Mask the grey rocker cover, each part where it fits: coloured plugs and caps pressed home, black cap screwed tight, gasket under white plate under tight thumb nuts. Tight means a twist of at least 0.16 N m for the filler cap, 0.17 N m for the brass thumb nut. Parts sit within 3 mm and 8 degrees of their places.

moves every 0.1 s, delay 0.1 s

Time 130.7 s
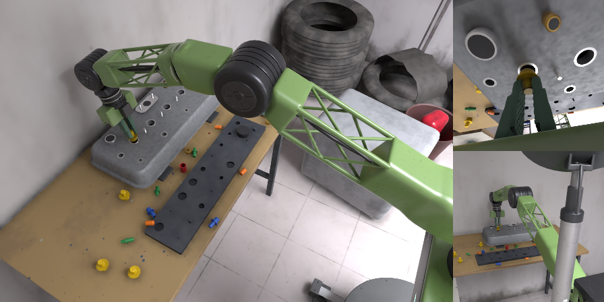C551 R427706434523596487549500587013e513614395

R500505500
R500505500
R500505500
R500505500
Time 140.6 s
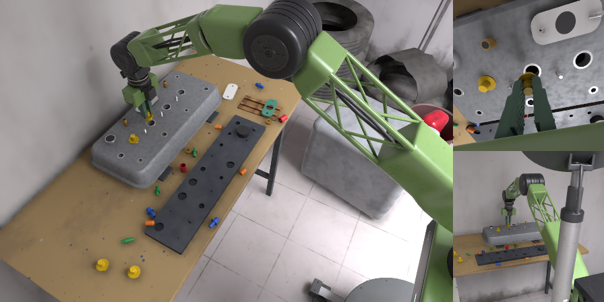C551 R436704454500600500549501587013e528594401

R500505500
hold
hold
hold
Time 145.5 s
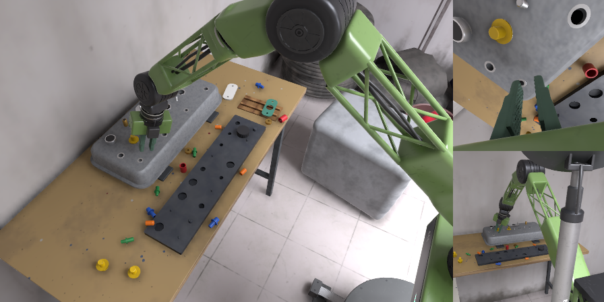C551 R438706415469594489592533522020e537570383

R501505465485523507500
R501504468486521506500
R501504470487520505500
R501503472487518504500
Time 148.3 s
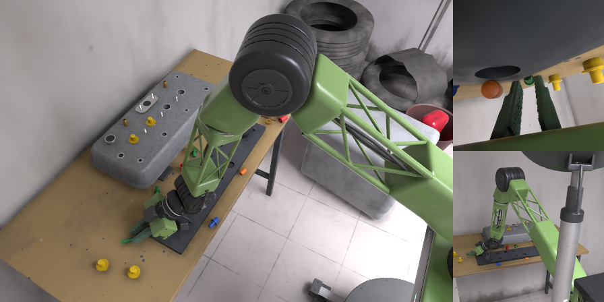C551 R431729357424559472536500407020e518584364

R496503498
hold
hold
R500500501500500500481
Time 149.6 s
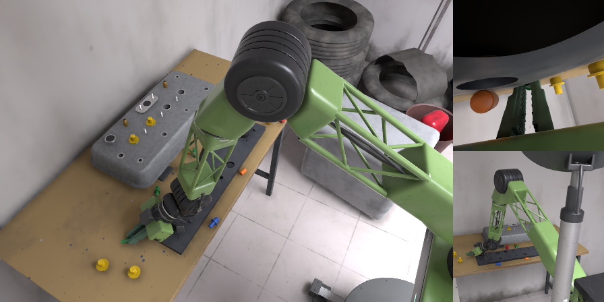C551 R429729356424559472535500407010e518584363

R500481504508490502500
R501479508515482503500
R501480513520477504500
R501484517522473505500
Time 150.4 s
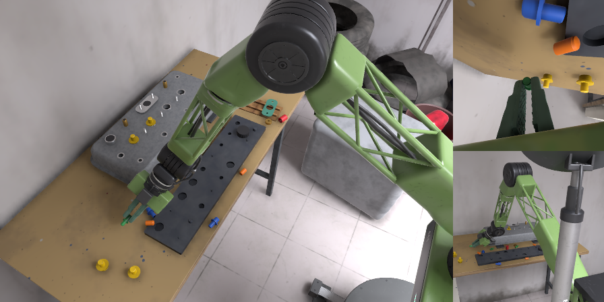C551 R430716367439567459579548460010e527576372

R502494516519469510500
R502494515518469510500
R501494515517469510500
R501494516516468511500
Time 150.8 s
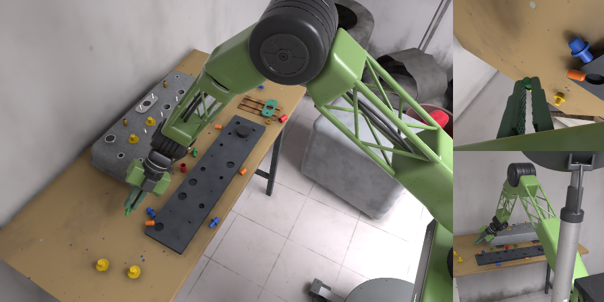C551 R430713374449571451576563513010e528577378

R502494515514468512500
R502494514513468513500
R502493514513468513500
R502494515512467514500
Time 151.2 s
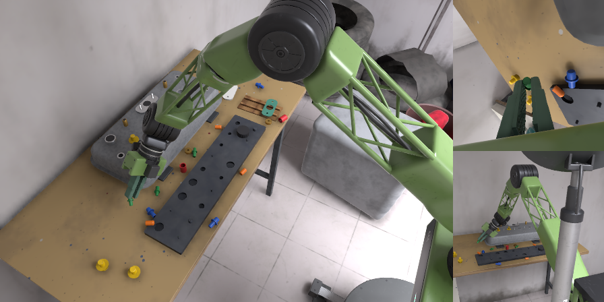C551 R431711380461573445546568557010e528580383

R502494514511467514500
R502494514509467514500
R501493514508467515500
R501494516507467516500
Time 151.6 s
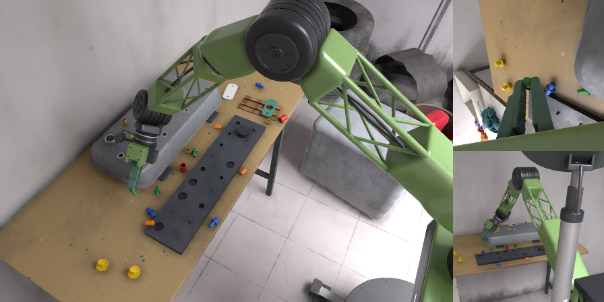C551 R432708387473575439497562578010e527584388

R502494515506467517500
R502494515505467517500
R502493516504467517500
R502492517503467517500
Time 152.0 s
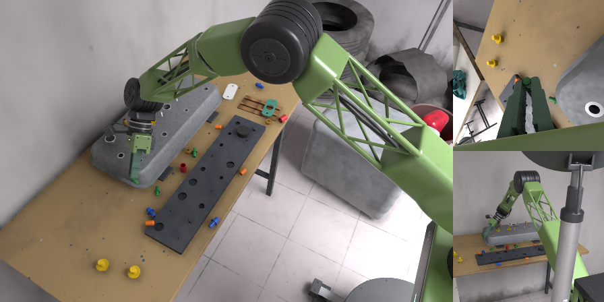C551 R433705393486575435445549568010e525590392

R502493517501467517500
R502492518500467518500
R502492519499467518500
R502492520498468518500
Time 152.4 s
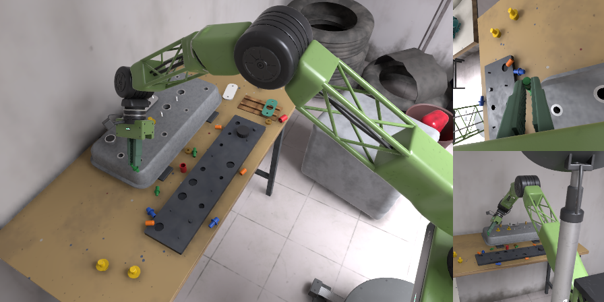C551 R434701401499573432410529532010e523598397

R501494521497470517500
R501497522496473516500
R501503518496477514500
R501509513497482510500
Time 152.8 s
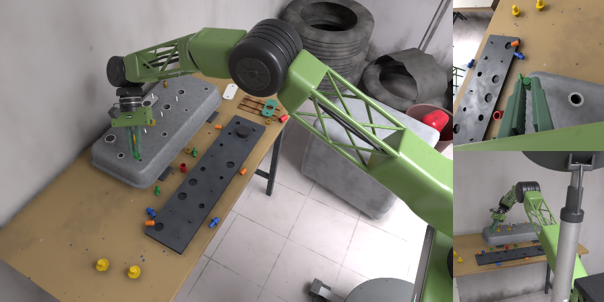C551 R434700410510571430401506492010e520608403

R500510507498490506500
R500509503499496503500
R501505500
R500502499500499500500
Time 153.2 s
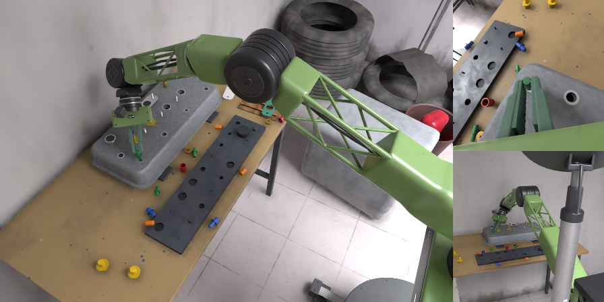C551 R434704412513570430402500482010e519613404

hold
R500501500500500500500
R500500500
R500501500
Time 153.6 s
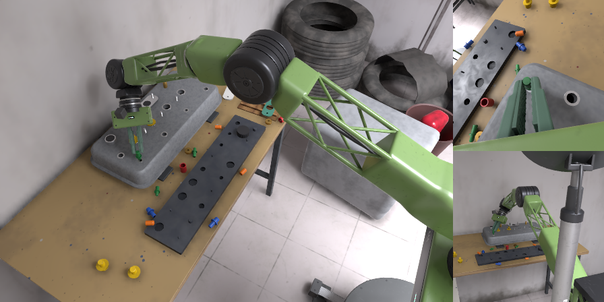C551 R434704412513570430402500482010e518613404

R500503500501500500500
R500504500
R500505500
R500506501
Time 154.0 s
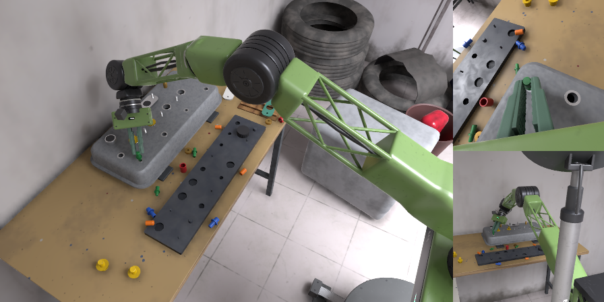C551 R434705412513571431402500482010e518614404

R500506501
R500506500
R500507500
R500508500
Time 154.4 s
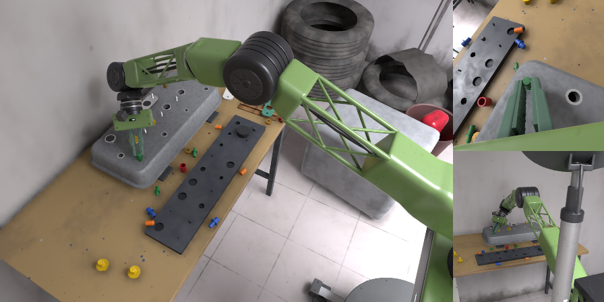C551 R434707412513571430402500482010e518615405

R499508500
R500500500500500500500
hold
R500500500
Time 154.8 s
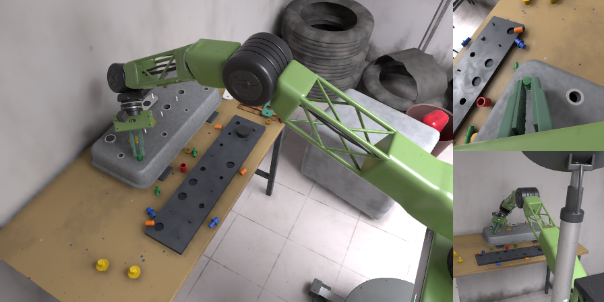C551 R434708412513570430402500482010e518615405

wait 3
R499501500501500500500
R499504500
R499508500
R500511501
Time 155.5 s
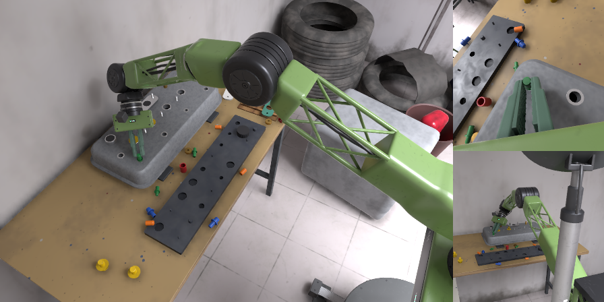C551 R434708412513571430402500481010e517616405

R500514501
R499515500
R499515500
R499513500
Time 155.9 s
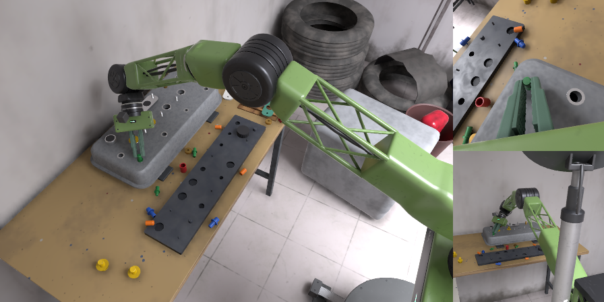C551 R434709412513570429402500481010e517617405

hold
hold
R499509500
R499505500
R499503501
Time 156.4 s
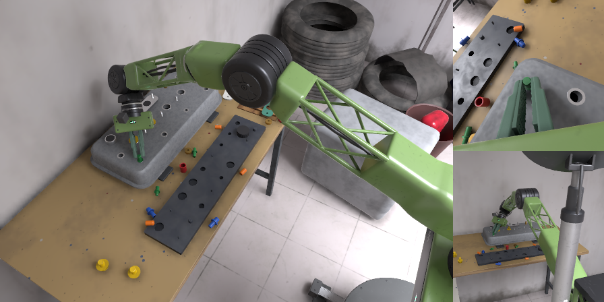C551 R434709412513570430402500481010e517617405

R499501501
hold
R499501501501500500510
hold
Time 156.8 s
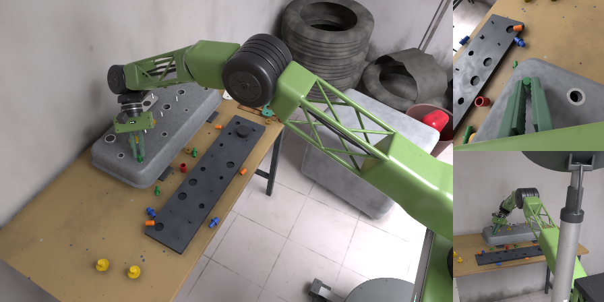C551 R434709412514570430402501481010e517616405

hold
R500499500
hold
hold
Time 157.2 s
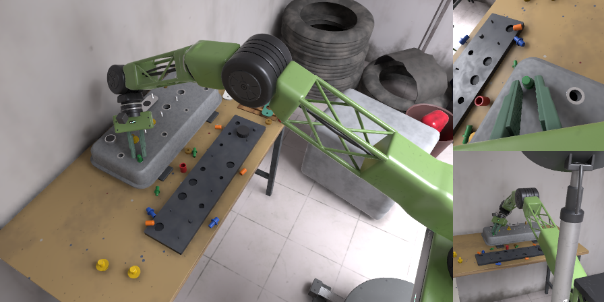C551 R434709412514571431402500481021e517616405

hold
R500494500
R500487500501502499500
R501480498503507496500
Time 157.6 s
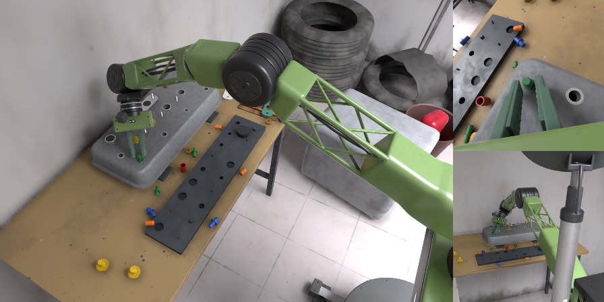C551 R434706412513571431402501482021e518614404

R502479494504514492500
R505485488506522487500
R507494484507528483500
R507500483506531482500
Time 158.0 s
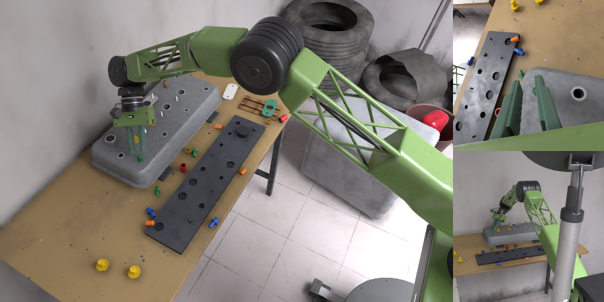C551 R436700407506575434403519513021e523601400

R506504485505532483500
R506505486505532484500
R506505487504532484500
R505505488502533484500
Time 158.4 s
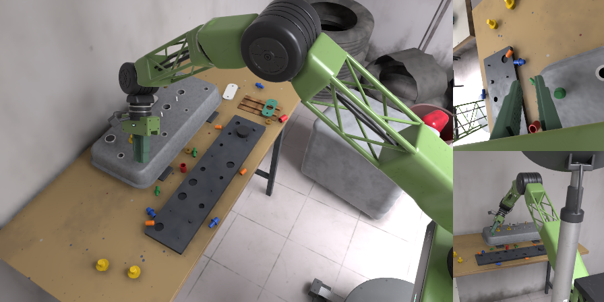C551 R439702401494579439427538557021e528588395

R505506489501533484500
R504506489501533485500
R504505489500534486500
R504505490499534487500
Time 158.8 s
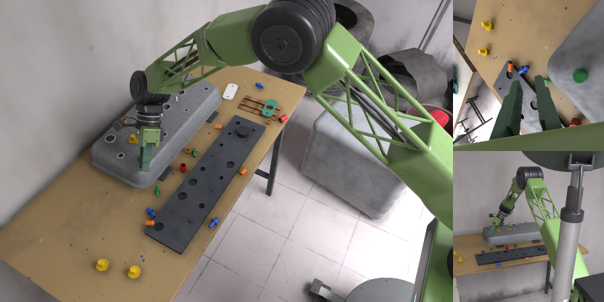C551 R440705396483582445473550582021e531580390

R505505490498534487500
R504505490496534488500
R504504490495534489500
R504505490495534489500
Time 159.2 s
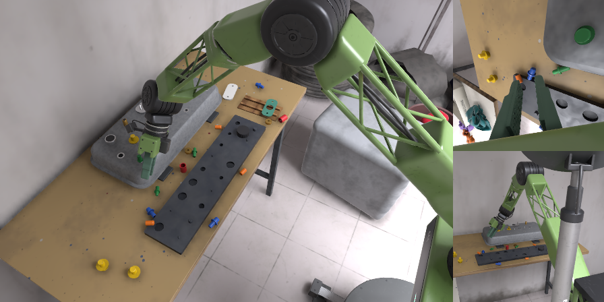C551 R442707392472583452525554580021e535574386

R503505490494534489500
R504504490493535490500
R504505491492535491500
R504504491491534492500
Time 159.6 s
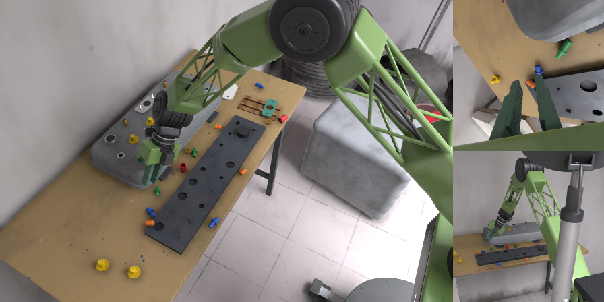C551 R444709388462584461568554550021e537569381

R504504491490534493500
R505504490489534494500
R505504489488534495500
R504505490488534495500
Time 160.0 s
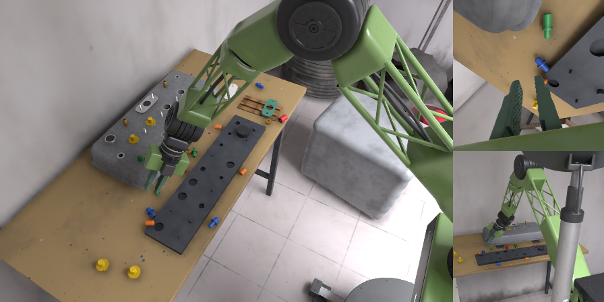C551 R446711384452582469586551501021e538565377

R505504490487533496500
R505504490486532497500
R505505490486532497500
R504505489485531498500
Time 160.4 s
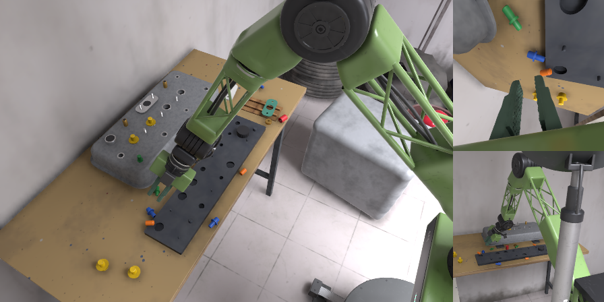C551 R448713380443580478577541450021e539563372

R505504489485530500500
R505505490485529500500
R504506488484529500500
R503507488484528501500
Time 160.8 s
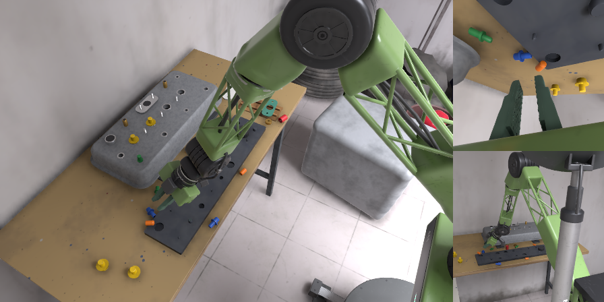C551 R450715375436576487547524415021e537562367

R502509487484527502500
R500510489486524502500
R497511492488519502500
R495509495492513502500
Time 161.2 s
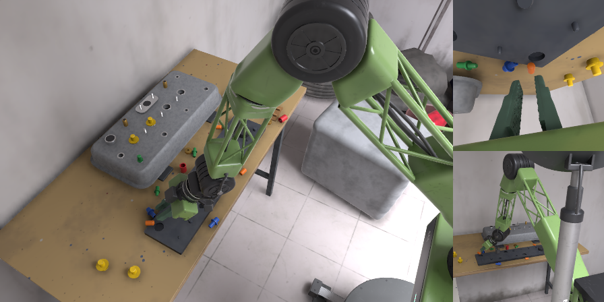C551 R450719370431572495513505401021e533565362

R495507498495508502500
R497503499497504501500
hold
hold
